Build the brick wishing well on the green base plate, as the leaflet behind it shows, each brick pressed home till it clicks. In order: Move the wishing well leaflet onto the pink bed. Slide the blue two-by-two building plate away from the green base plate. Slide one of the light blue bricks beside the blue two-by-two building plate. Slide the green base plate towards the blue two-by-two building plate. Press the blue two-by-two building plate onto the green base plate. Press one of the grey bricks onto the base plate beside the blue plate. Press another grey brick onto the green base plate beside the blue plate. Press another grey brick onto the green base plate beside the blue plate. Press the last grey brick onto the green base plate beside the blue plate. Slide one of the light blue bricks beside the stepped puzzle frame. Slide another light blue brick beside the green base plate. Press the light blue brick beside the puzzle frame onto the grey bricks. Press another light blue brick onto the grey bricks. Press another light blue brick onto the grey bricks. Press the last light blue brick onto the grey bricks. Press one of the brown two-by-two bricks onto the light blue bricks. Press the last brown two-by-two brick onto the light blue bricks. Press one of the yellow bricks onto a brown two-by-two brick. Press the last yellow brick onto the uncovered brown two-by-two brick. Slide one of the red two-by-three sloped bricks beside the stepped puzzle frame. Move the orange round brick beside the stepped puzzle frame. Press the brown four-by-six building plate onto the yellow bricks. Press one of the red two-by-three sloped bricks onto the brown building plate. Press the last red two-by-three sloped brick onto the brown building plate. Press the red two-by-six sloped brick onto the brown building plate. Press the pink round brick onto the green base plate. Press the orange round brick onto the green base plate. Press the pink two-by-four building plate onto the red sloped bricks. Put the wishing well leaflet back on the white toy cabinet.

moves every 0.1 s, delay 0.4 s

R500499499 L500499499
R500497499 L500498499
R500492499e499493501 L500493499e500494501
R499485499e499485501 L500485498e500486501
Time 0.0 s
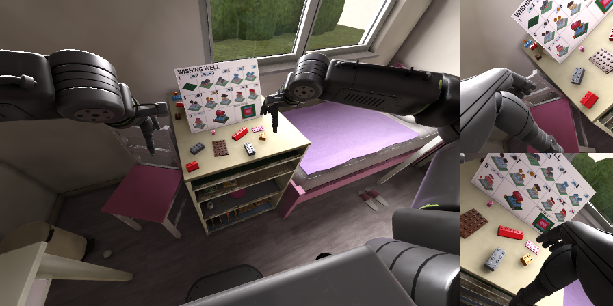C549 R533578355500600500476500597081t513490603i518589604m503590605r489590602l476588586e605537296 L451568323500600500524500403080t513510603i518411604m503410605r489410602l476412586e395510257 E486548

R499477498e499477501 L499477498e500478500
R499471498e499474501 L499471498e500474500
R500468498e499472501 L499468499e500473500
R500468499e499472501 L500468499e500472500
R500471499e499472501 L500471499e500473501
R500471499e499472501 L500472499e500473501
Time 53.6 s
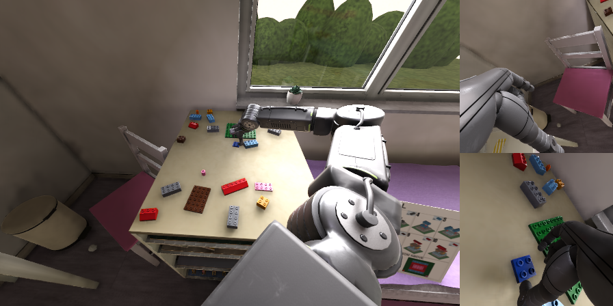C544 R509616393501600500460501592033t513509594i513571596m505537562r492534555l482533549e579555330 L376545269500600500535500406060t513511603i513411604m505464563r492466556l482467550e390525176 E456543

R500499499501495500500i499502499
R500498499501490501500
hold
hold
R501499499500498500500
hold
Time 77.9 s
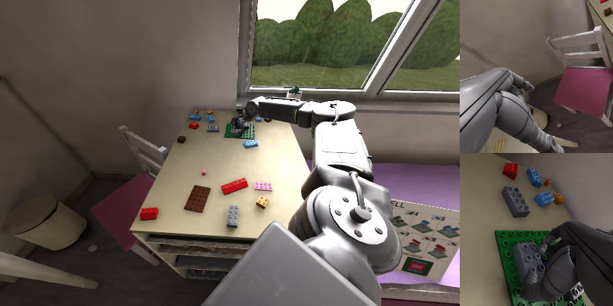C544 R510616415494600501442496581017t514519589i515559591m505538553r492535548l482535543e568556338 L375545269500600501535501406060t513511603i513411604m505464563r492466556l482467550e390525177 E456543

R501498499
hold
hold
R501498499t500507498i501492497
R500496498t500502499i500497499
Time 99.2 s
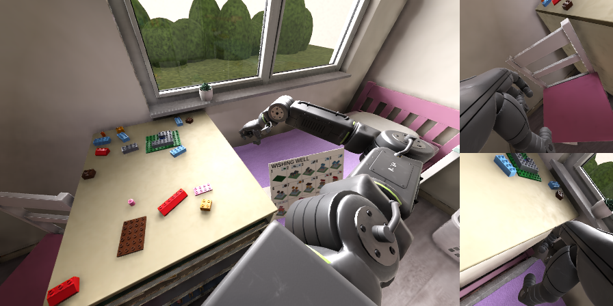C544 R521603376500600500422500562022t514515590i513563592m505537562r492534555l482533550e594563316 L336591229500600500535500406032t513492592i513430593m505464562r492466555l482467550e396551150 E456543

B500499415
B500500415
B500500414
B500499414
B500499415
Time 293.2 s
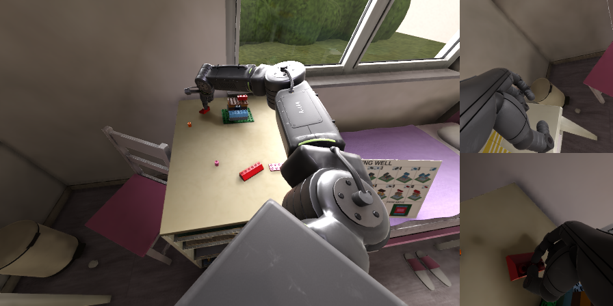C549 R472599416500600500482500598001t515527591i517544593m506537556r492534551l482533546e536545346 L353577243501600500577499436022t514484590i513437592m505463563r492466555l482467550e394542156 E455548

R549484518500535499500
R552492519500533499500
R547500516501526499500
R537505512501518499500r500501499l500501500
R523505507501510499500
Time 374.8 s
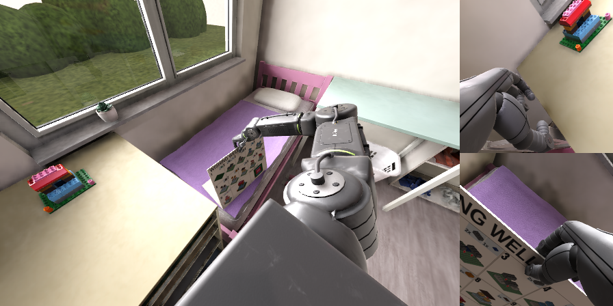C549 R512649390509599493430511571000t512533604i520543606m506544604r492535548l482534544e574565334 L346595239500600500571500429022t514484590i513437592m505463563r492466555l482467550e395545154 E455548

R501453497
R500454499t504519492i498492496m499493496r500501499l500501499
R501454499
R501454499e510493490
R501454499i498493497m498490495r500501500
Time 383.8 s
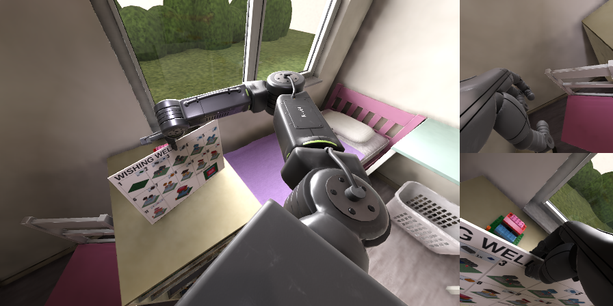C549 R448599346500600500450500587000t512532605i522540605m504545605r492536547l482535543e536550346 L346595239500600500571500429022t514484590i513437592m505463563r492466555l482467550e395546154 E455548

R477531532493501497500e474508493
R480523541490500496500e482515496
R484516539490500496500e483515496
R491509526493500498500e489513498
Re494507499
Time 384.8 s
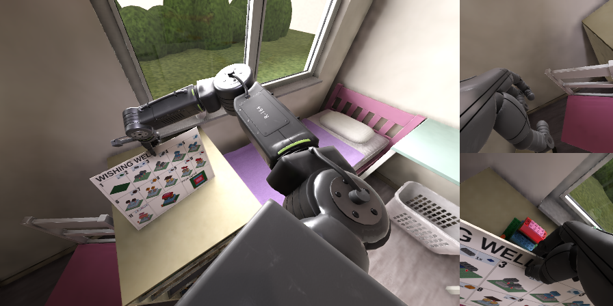C549 R424614353506599487456514589000t512532605i522540605m504545605r492536547l482535543e506544340 L347595239500600500571500429022t514484590i513437592m505463563r492466555l482467550e396546154 E455548

R495508514495500497500t500499500i500501500m500501500
R493510518494500497500t500498500
R492509519494500497500t500497500i500501501m500501500
R493508516495500498500t500497500m500502500
R496506512496500499500t500495500i500505500m500505500r500499501l500500501
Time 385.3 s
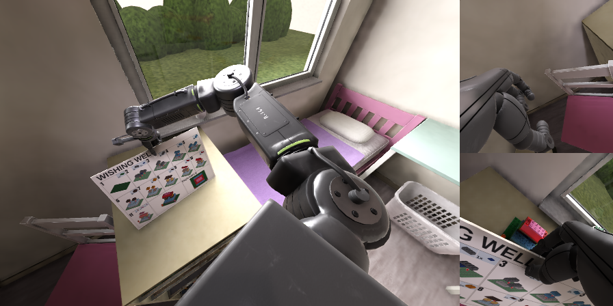C549 R424615355507599485456516588000t512532605i522542605m504546605r492536547l482535543e505545341 L346595239500600500571500429022t514484590i513437592m505463563r492466555l482467550e395546154 E455548

R499503507t501491500i498516499m500511500r500500503
R500499504499500500500t501487500i499523500m500515500r500499503l501498504
R499492504t501483500i498520499m501517500r500497504l501497504
R497484508t501489500i499513499r500498505l501499504
R495474512i499505499m501505499r500500503l500500503
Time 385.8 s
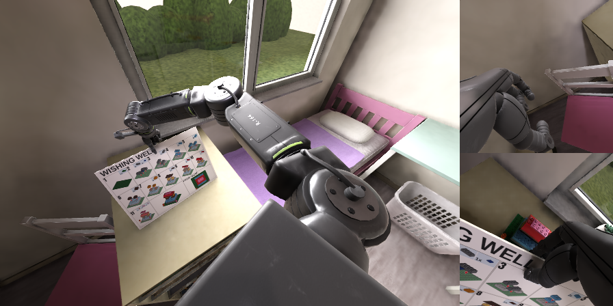C549 R421619362511597477457525587008t511526605i522544606m504550605r492536548l481535543e499551338 L347595239500600500571500429022t514484590i513437592m505463563r492466555l482467550e396546154 E455548

R495468515m500501500r500501503
R496467511r500500502
R499472507l500500501
R500482503
hold
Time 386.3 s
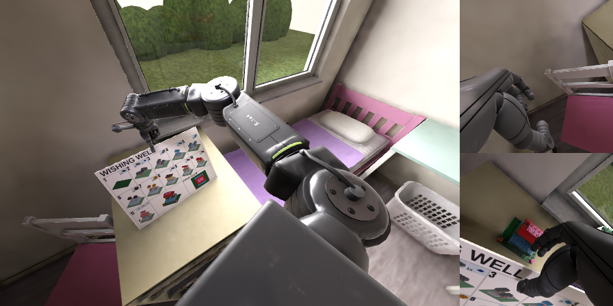C549 R419613365511597477457526587045t513510605i520568605m505568605r492534554l482533548e497550337 L346595239500600500571500429022t514484590i513437592m505463563r492466555l482467550e395546154 E455548

hold
hold
R502499500
hold
R503498500
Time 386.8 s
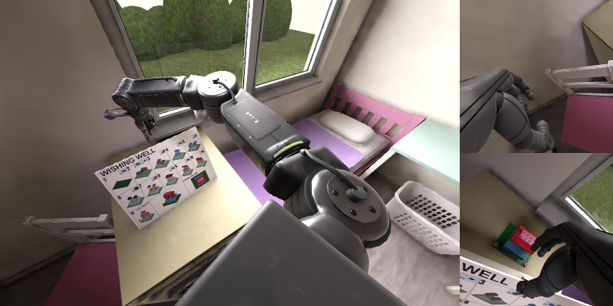C549 R417604368511597477457526587046t513510605i520568605m505568606r492534555l482533550e496547336 L347595239500600500571500429022t514484590i513437592m505463563r492466555l482467550e395546154 E455548

R504498499
hold
R503499500
hold
R502500500
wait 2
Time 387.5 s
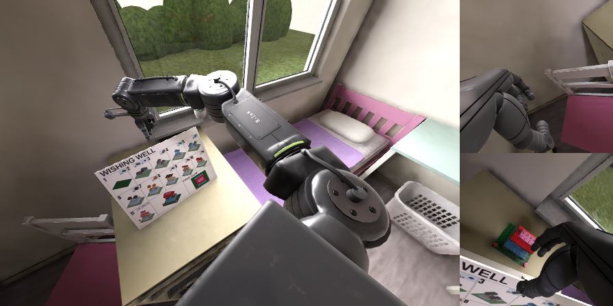C549 R418604368511597477457526587046t513510605i520568605m505568606r492534555l482533550e496547336 L347595239500600500571500429022t514484590i513437592m505463563r492466555l482467550e395546154 E455548

hold
hold
hold
hold
hold
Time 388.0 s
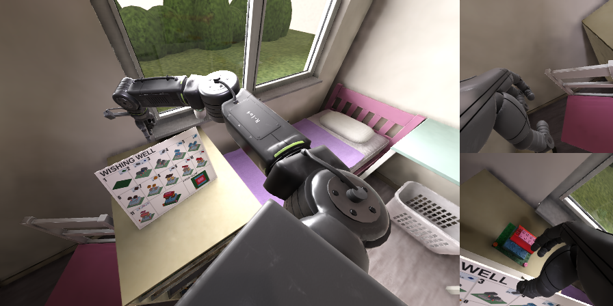C549 R418604368511597477457526587046t513510605i520568605m505568606r492534555l482533550e496547336 L347595239500600500571500429022t514484590i513437592m505463563r492466555l482467550e395546154 E455548

hold
hold
hold
hold
hold
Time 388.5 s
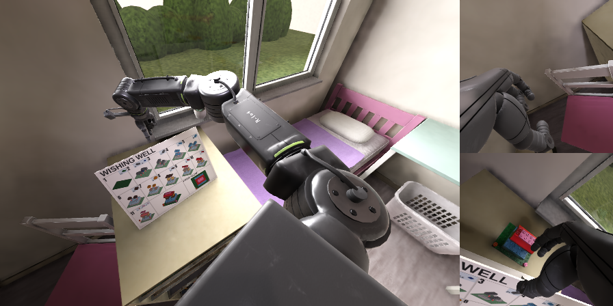C549 R418604368511597477457526587046t513510605i520568605m505568606r492534555l482533550e496547336 L347595239500600500571500429022t514484590i513437592m505463563r492466555l482467550e395546154 E455548

done
